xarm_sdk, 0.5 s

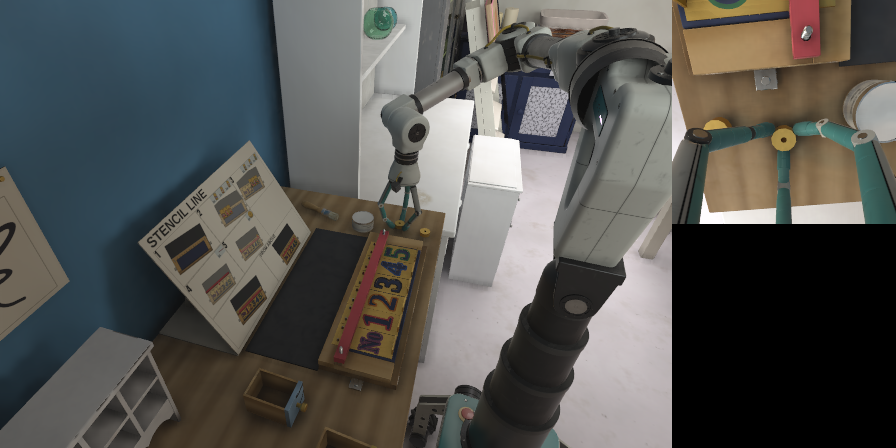R 385 -292 9, 0 0 -100, 87 -50 0, 25, tips 0 -18 200, 16 10 200, -17 9 199. Base. Camera 176 634 716, 32 -73 -60, -92 -39 -2
arm.set_servo_cartesian([385.1, -291.8, 8.8, -179.9, -0.2, 60.0])
arm.set_gripper_position(120)
arm.move_thumb(0.0, -18.5, 199.6)
arm.move_index(15.9, 9.6, 199.7)
arm.move_middle(-16.7, 9.3, 199.4)
base.move(0.0, 0.0, 0.0)

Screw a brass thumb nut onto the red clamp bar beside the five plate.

arm.set_servo_cartesian([385.1, -291.9, 8.7, -179.9, -0.2, 60.0])
arm.set_gripper_position(33)
arm.move_thumb(0.0, -5.8, 195.4)
arm.move_index(0.3, -0.3, 193.8)
arm.move_middle(-1.8, 0.5, 194.1)
